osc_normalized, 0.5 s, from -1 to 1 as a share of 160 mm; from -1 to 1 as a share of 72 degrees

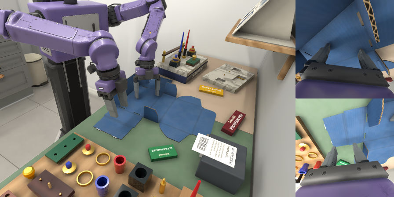R 592 -199 87, 17 12 -98, -22 97 8, 50. L 539 25 18, 23 -15 -96, 55 84 0, 88. Base. Camera 950 -530 466, -49 67 -57, 77 63 8

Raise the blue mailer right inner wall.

[-0.040, -0.054, -0.355, -0.023, 0.087, 0.000, -0.27, 0.000, 0.000, 0.000, 0.000, 0.000, 0.000, -0.88, 0.000, 0.000, 0.000]
